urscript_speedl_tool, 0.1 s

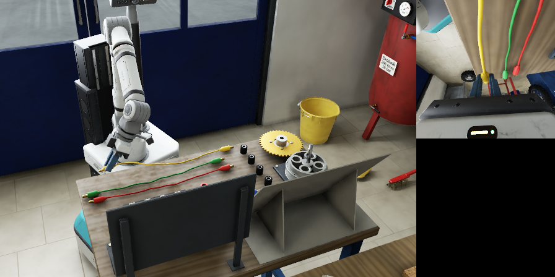R -313 971 1162, -46 86 -22, 34 -6 -94, 15. Base. Camera 1030, 2 59 81, 100 -3 0

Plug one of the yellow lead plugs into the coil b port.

speedl(in_tool([0.068, 0.059, -0.078, -0.05, 0.65, 0.22]), a=5)
rq_move(254)
set_base([0.000, 0.000, 0.00])
